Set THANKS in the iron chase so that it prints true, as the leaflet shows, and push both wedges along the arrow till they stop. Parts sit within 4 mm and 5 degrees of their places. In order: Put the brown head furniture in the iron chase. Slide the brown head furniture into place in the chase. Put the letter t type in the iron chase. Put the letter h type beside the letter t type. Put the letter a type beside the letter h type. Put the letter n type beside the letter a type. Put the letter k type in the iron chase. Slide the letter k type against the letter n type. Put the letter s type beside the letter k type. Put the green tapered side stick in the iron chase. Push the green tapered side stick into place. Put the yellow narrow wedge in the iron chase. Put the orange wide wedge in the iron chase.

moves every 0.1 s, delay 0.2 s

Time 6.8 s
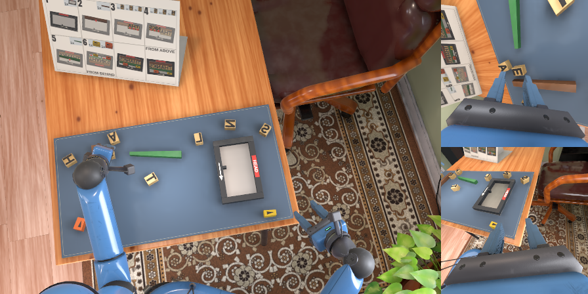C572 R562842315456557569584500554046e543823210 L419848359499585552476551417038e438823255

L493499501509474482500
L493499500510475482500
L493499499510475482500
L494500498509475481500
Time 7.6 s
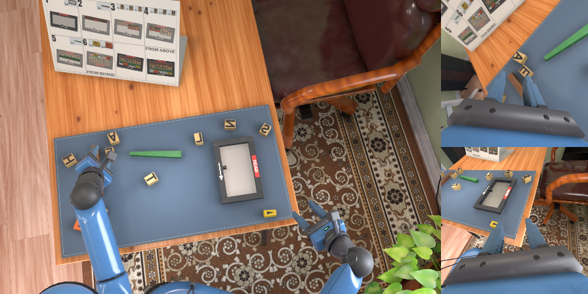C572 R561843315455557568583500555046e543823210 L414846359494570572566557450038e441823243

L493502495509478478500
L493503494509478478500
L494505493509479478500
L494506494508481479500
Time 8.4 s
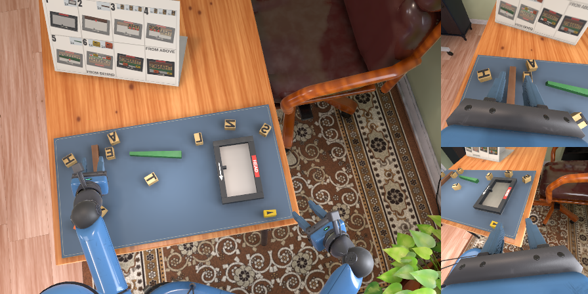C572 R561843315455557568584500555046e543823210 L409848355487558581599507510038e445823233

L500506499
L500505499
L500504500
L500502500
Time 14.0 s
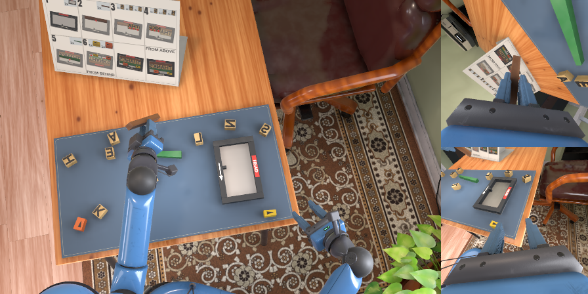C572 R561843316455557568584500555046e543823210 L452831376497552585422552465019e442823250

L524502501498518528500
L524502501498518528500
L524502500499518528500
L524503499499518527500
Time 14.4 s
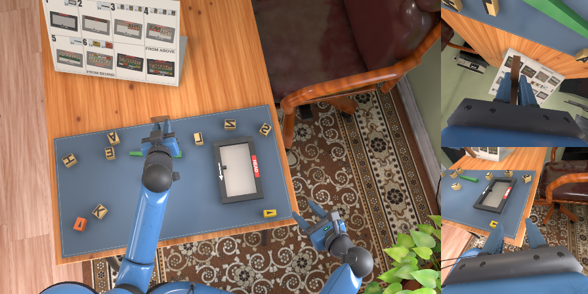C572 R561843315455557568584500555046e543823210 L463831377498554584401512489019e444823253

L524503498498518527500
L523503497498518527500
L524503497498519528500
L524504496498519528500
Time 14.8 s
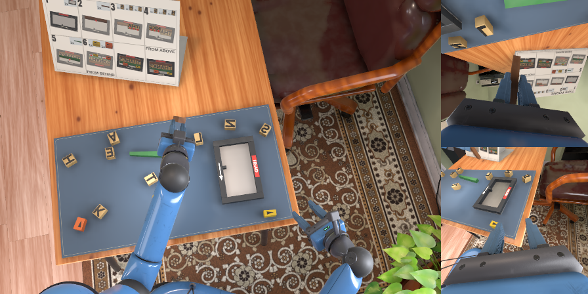C572 R561843316455557568584500555046e543823210 L474832377498555584406470517019e447822256

L523504495499518527500
L523503495499518527500
L523504494499518528500
L523505493499518528500
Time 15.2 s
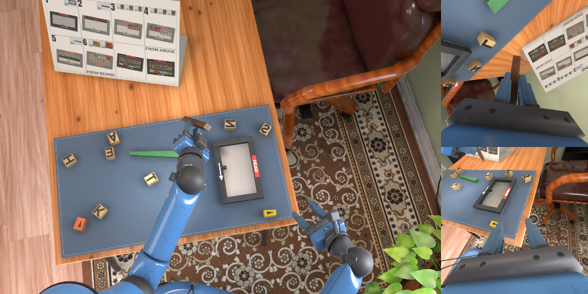C572 R561843316455557568584500555046e543823210 L483833375498556583430440539019e449822258

L524505493498518528500
L523505493498518528500
L522506492498519527500
L522506490499519527500
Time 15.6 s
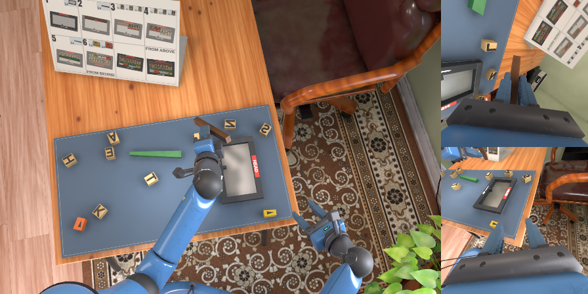C572 R561843315455557568584500555046e543823210 L495835372496556583481418555019e453821259

L522506490499518528500
L522507490499517528500
L521507489498518528500
L520509488498518528500
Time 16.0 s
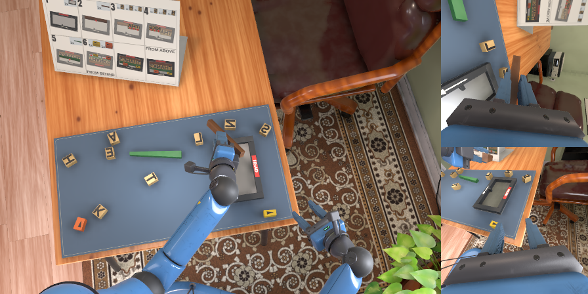C572 R561843316455557568584500555046e543823210 L504837368496556583532422554019e456821260

L520510487498518528500
L520510487498517528500
L518511487498517527500
L516515486497516527500
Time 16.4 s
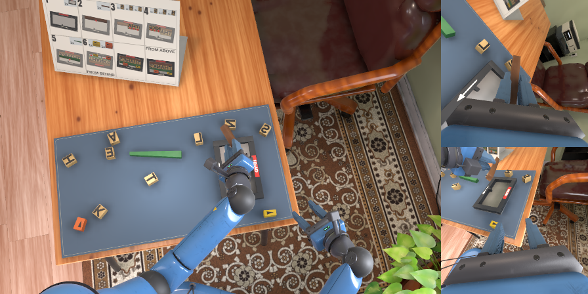C572 R561843316455557568584500555046e543823210 L513840363494556583574447541019e459820260

L513517486497515525500
L509517489497512520500
L505517492497508514500
L501513495497504508500
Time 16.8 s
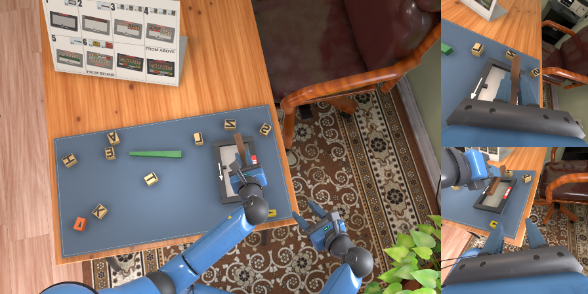C572 R561843316455557568584500555046e543823210 L521846356491556583596484521019e463819259

L499509497498501504500
L500507499
L500506500
L500503500500500500500
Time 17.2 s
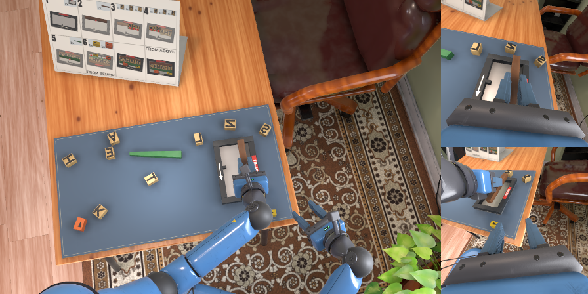C572 R561843316455557568584500555046e543823210 L522851354489557581599499514019e464819259

hold
L500501500
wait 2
L501502499498500500500
L501504497496500500500
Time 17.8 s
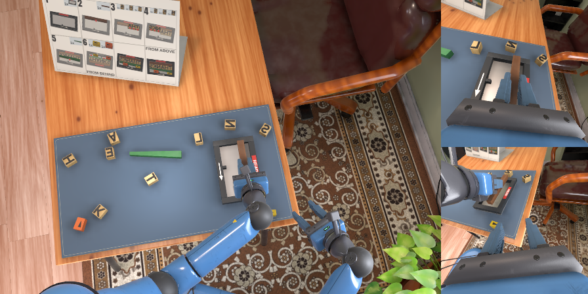C572 R561843316455557568584500555046e543823210 L522853354489558581599500514019e464819259

L501506498497500500500
L500508500498500499500
L499506503
L499505504500500500500
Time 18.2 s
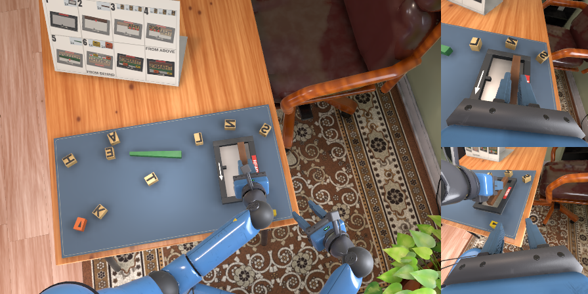C572 R561843315455557568584500555046e543823210 L522854353489561579599500514019e464819259

L500505502502500501500
L500506500503500501500
L500507499503500500500
L500509499503500500500
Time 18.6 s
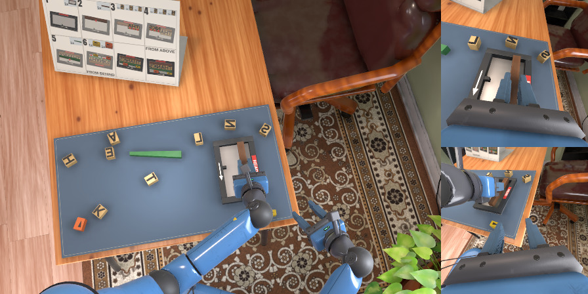C572 R561843315455557568584500555046e543823210 L522856354488560579599500514019e465819260

L500507499
L500504500
L500502500
hold
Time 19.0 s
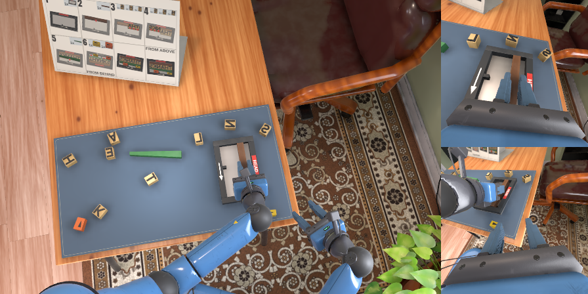C572 R561843316455557568584500555046e543823210 L522859354488557581599500514019e464819259

hold
L500501500500500500510
L500501500500500500507
hold
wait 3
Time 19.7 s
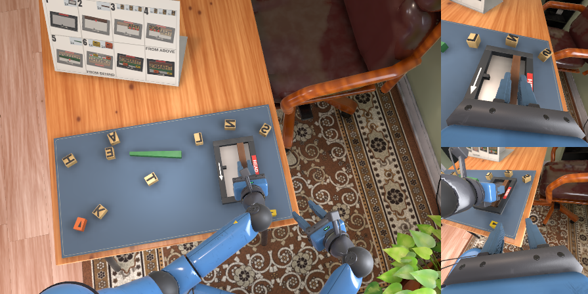C572 R561843316455557568584500555046e543823210 L522859354488557581599500514019e464819259

L500501500501500496500
L499499499502500488500
L498499499502500484500
L499499500502500484500
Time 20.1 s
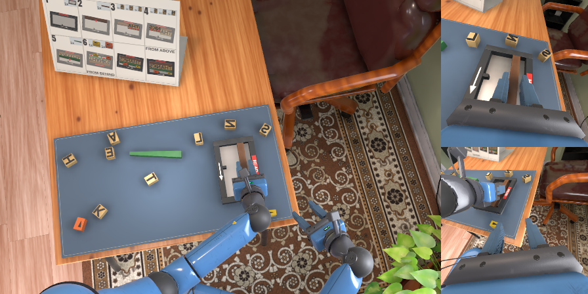C572 R562843316455557568584500555046e543823210 L522859354491557582599495514026e464819259

L502499501502500488500
L506501501
L509501502501500499500
L510501502
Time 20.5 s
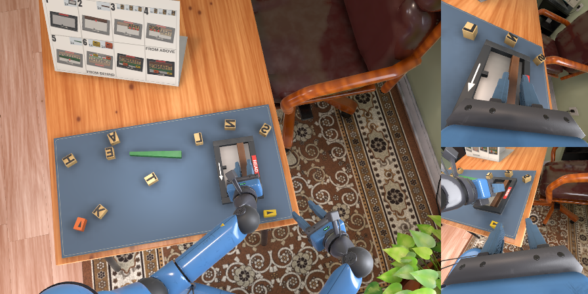C572 R561843315455557568583500555046e543823210 L522858354503556583596475514026e458821256

L508501501
L505501500
L501501500
L498501500
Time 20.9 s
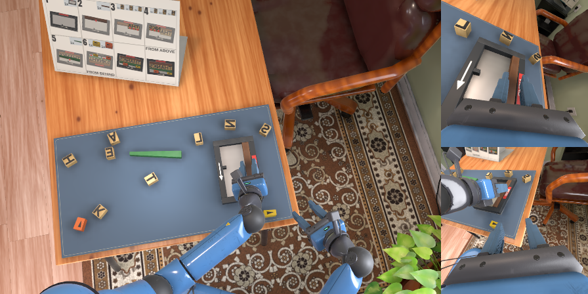C572 R562843316455557568584500555046e543823210 L525858355503555583596474514026e460820257

L497501500
hold
hold
hold
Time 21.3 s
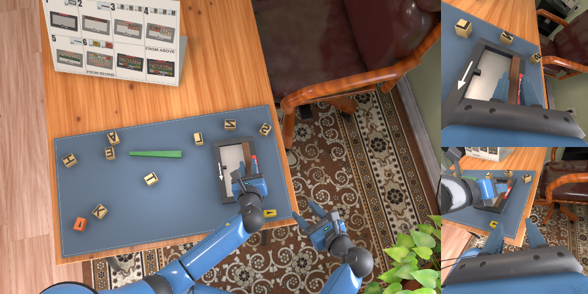C572 R561843315455557568584500555046e543823210 L525858354503555583596474514026e460820257

L499497499
L498492499
L494486499
L486482499499498501513
L471483497499496503500
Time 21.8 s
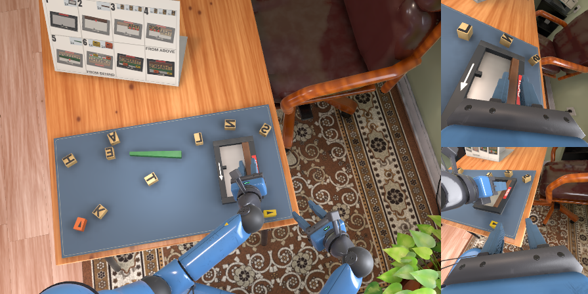C572 R561843316455557568584500555046e543823210 L524855354503555583596474514026e460820256

L458487495498495504526
L450491495498494505500
L449494495498493505500
L448497494498492505500
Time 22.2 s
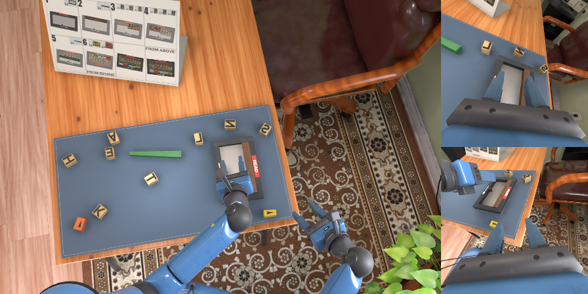C572 R561843316455557568583500555046e543823210 L510848353496557582596479520050e454822253

L448498494498492505500
L448499494498491505500
L448501494498491505500
L448503494497490505500
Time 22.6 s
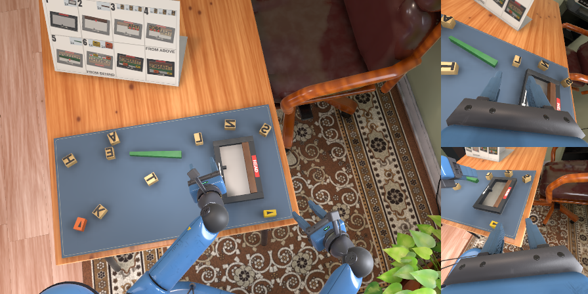C572 R561843316455557568583500555046e543823210 L487846350482559579594487531052e445823246

L448504493497490505500
L451505493497490505500
L454507494497490504500
L464508496498492503500
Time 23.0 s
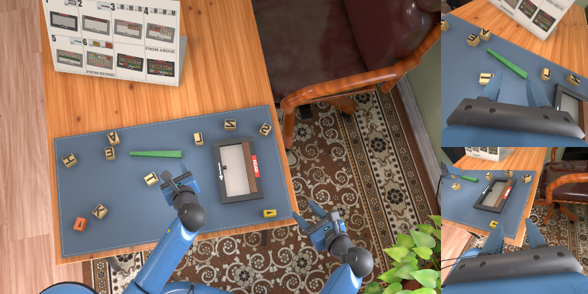C572 R561843316455557568583500555046e543823210 L464847347468561573589495544052e439823240

L475509497499494502500
L486507498499496501500
L494506499
L498506500
